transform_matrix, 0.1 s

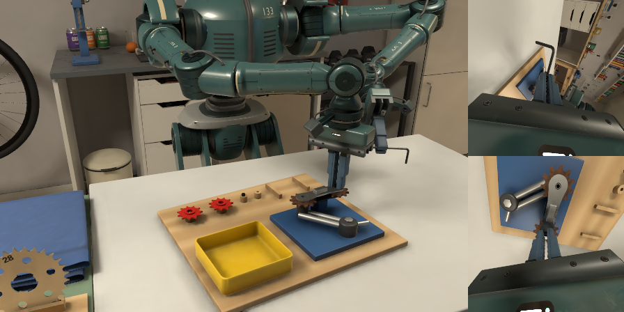R 556 31 886, 0 0 -100, -83 -56 0, 7. L 515 160 926, 80 -35 -49, 45 -19 87, 3. Base. Camera 1187 -393 1271, -87 29 -41, 32 95 -1
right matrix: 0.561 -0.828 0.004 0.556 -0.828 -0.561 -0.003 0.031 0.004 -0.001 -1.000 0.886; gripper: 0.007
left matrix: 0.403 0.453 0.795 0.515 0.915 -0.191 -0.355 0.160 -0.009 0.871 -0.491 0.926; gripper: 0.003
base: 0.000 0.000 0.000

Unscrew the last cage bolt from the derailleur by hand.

right matrix: 0.896 -0.445 -0.004 0.557 -0.445 -0.896 0.000 0.031 -0.004 0.002 -1.000 0.886; gripper: 0.000
left gripper: 0.000
